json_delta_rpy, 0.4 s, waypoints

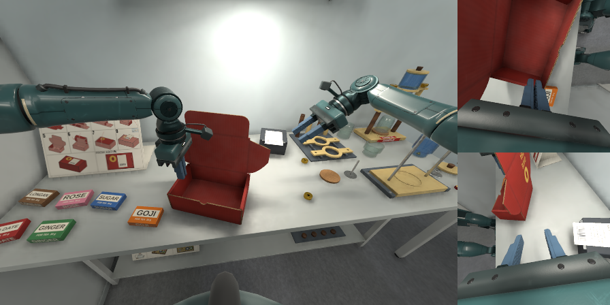R 584 -241 192, -4 74 -67, 100 5 0, 44. L 472 129 131, 0 0 -100, -98 20 0, 4. Base. Camera 116 -2 473, 80 -1 -60, -2 -100 0

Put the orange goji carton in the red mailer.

{"right": {"position": {"x": 0.1, "y": -0.1, "z": -0.3}}, "left": {"position": {"x": -15.4, "y": 33.1, "z": -13.1}, "rotation": {"roll": 0.0, "pitch": 0.0, "yaw": 1.9}, "grip": 0.35}}
